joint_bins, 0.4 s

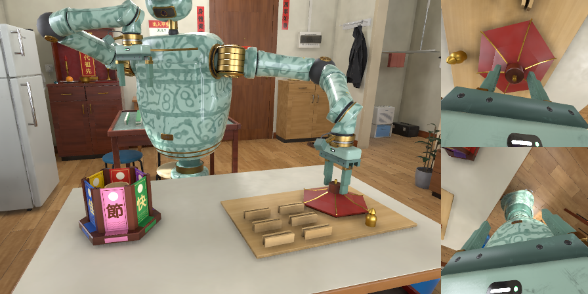R joints 119 15 -79 123 -101 113 -107, 285 -17 336, 0 0 -100, 0 -100 0, 110. L joints 108 116 -119 97 107 -84 -36, 218 635 64, 1 -1 -100, -70 -72 0, 56. Torso joints 305. Base. Camera 1059 694 403, -86 -43 -28, -45 89 0

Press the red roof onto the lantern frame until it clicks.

128 128 128 128 128 128 128 255 128 127 128 127 128 129 129 37 128 128 128 128
